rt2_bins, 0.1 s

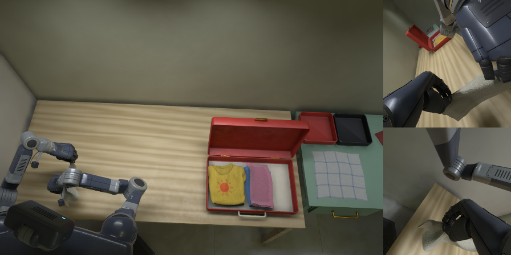R 301 138 988, -1 0 -100, 12 99 0, 1, tips 15 44 122, 21 59 125, 3 59 125, -12 54 122, -28 56 109. L 459 127 988, 0 0 -100, -2 100 0, 0, tips 16 -45 122, 19 -60 126, 4 -54 124, -13 -51 122, -28 -54 109. Base. Camera -108 -444 2450, 46 -2 -89, 0 -100 3

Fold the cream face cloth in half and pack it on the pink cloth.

0 128 114 129 128 128 128 255 128 128 128 128 128 128 128 128 128 128 128 128 128 128 128 128 114 129 128 128 128 255 128 128 128 128 128 128 128 128 128 128 128 128 128 128 128 128 128 128
